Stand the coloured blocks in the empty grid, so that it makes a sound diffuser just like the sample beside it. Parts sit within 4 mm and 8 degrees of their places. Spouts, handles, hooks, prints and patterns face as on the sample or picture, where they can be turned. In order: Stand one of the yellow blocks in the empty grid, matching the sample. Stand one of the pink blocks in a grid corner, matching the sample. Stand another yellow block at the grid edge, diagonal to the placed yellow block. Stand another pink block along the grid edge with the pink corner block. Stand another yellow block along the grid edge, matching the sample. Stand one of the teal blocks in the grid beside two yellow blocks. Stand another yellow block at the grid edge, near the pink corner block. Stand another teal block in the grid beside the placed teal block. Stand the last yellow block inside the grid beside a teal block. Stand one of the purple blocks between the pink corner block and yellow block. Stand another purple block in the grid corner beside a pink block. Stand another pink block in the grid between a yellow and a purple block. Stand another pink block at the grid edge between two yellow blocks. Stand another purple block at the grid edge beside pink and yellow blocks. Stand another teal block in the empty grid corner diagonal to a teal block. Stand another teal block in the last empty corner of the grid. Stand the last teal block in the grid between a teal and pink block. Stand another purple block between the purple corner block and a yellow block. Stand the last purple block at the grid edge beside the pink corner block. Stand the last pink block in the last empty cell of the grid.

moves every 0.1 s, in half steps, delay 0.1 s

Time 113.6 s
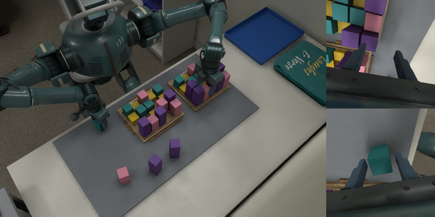C558 R432757393499600500419499559049e371666366 L544727418500600500563499422057e554680492

R500500500500500500460
R500500500500500500462
hold
R500498500
R500488500
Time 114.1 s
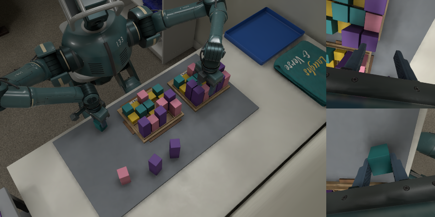C558 R432757393499600500419499559037e371666366 L544727418500600500563499422057e554680492

R502476501500496500500
R506460502500484500500
R512448501500472500500
R520444502500466500500
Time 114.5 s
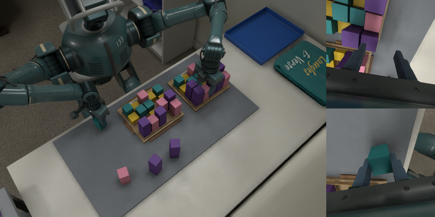C558 R433750393499600500414499552037e368664367 L544727418500600500563499422057e554680492

R529448502500464500500
R539450503500462500500
R544456505500464500500
R548462506500464500500
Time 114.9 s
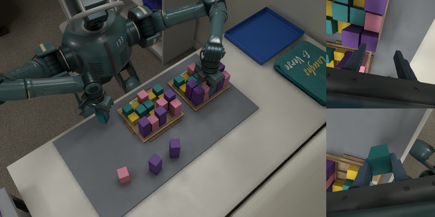C558 R440738393499600500403499526037e373662368 L544727418500600500563499422057e554680492

R553466505500462500500
R557472506500462500500e553490503
R558476506500464500500e555492503
R560478507500464500500e556498502
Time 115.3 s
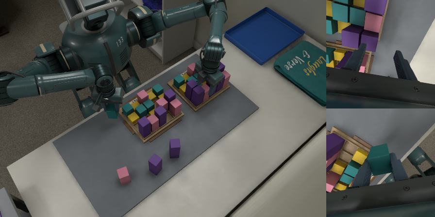C558 R452731395499600500400499498037e385660368 L544727418500600500563499422057e554680492

R558482506500462500500e556502502
R560482507500462500500e555504503
R560482507501464498500e557506506
R561482505501464498500e554506507
